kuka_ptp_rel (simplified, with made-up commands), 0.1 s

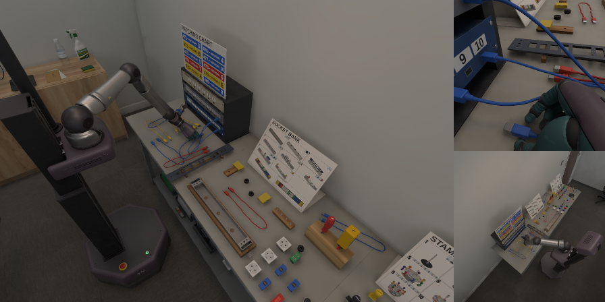R joints -33 83 -14 74 111 -39 16, 651 91 796, 61 1 -80, 1 -100 0, 14, tips 15 26 125, 15 67 126, 6 44 74, -10 40 66, -21 39 60. Torso joints 803. Base. Camera 108 -998 1842, 41 58 -70, 83 -56 2

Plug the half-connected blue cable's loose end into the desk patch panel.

PTP_REL {A1 0.06, A2 0.03, A3 0.05, A4 -0.08, A5 0.00, A6 -0.04, A7 -0.08}
GRIP(13.8)
